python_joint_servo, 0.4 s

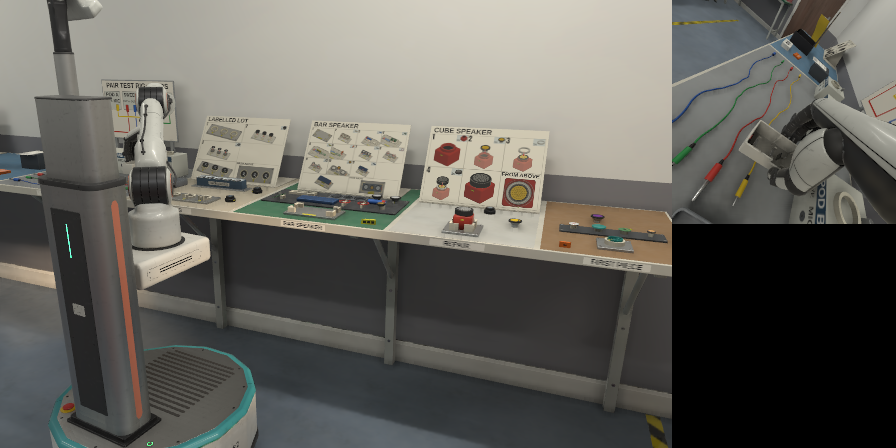R joints -41 44 56 14 72 -88, 541 581 75, 0 0 -100, -12 99 0, 51, tips 22 29 176, 30 101 178, 6 102 177, -18 101 172, -39 100 155. Torso joints 350. Base. Camera -1076 -1235 493, 85 45 -29, 47 -88 0
arm.servo_j([-0.716, 0.761, 0.983, 0.250, 1.265, -1.533])
arm.gripper.move(0.051)
arm.move_thumb(0.022, 0.029, 0.176)
arm.move_index(0.030, 0.101, 0.178)
arm.move_middle(0.006, 0.102, 0.177)
arm.move_ring(-0.018, 0.101, 0.172)
arm.move_little(-0.039, 0.100, 0.155)
torso.move(0.350)
base.move(0.000, 0.000, 0.000)

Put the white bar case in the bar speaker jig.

arm.servo_j([-0.717, 0.757, 0.955, 0.228, 1.300, -1.523])
arm.gripper.move(0.036)
arm.move_thumb(0.021, 0.048, 0.172)
arm.move_index(0.030, 0.091, 0.176)
arm.move_middle(0.006, 0.097, 0.176)
arm.move_ring(-0.018, 0.099, 0.172)
